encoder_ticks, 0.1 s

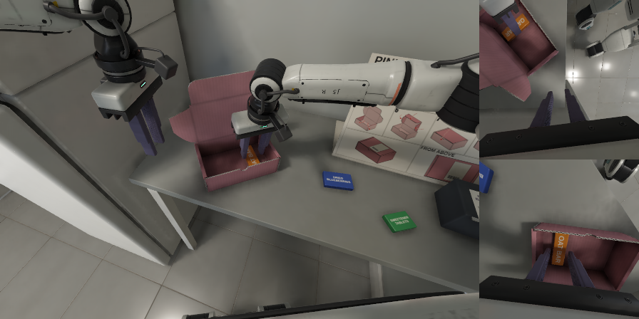R joints 90 25 -100 88 -99 73 -127, 539 -85 46, 19 4 -98, -22 98 0, 45. L joints 119 28 -119 92 -66 79 -52, 484 159 161, -1 5 -100, -96 27 2, 30. Torso joints 307. Base. Head -6 50. Camera 147 -8 491, 63 -6 -77, -10 -100 0
3076,2329,912,3054,925,2882,606,45,3404,2372,697,3096,1302,2950,1462,30,307,0,0,2048,1984,2622

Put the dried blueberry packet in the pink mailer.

3127,2362,943,3080,972,2935,585,44,3404,2371,697,3096,1302,2950,1462,30,307,0,0,2048,1985,2622
